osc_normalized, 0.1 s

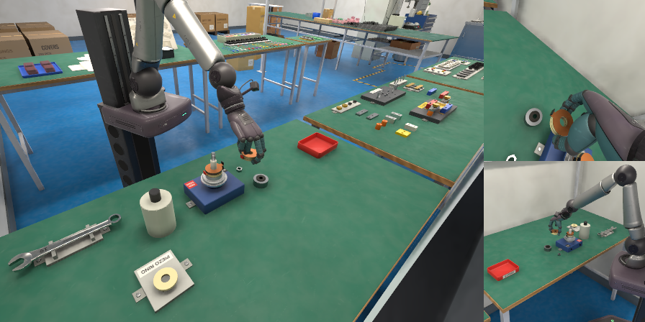R 562 -111 126, 0 0 -100, 93 -37 -1, 44, tips 15 16 124, 24 75 126, 7 74 125, -10 42 58, -21 41 52. Base. Camera 810 -679 542, -35 74 -58, 89 46 4

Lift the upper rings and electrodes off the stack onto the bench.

[0.040, 0.045, -0.097, 0.000, 0.000, 0.000, 0.42, 0.000, 0.021, -0.007, 0.000, -0.006, 0.000, -0.003, -0.007, 0.000, -0.006, 0.001, -0.005, 0.000, 0.000, 0.000, 0.000, 0.000, 0.000]
